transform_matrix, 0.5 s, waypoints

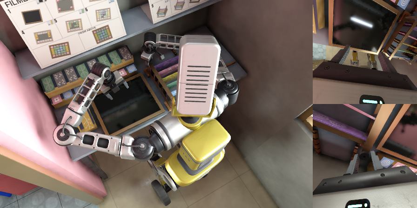R 534 -122 937, 15 -2 -99, -47 88 -9, 35. L 388 149 1048, -2 -21 -98, 0 -98 21, 85. Base. Camera -210 321 2049, 38 -25 -89, -57 -82 -1
right matrix: -0.867 -0.473 0.155 0.534 -0.482 0.876 -0.022 -0.122 -0.125 -0.093 -0.988 0.937; gripper: 0.035
left matrix: 1.000 -0.004 -0.022 0.388 -0.009 -0.978 -0.209 0.149 -0.021 0.210 -0.978 1.048; gripper: 0.085
base: 0.000 0.000 0.000

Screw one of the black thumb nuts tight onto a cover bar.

right matrix: 0.048 -0.986 0.157 0.533 -0.998 -0.052 -0.024 -0.123 0.032 -0.156 -0.987 0.936
left matrix: 1.000 -0.004 -0.023 0.388 -0.009 -0.978 -0.209 0.149 -0.021 0.210 -0.978 1.048
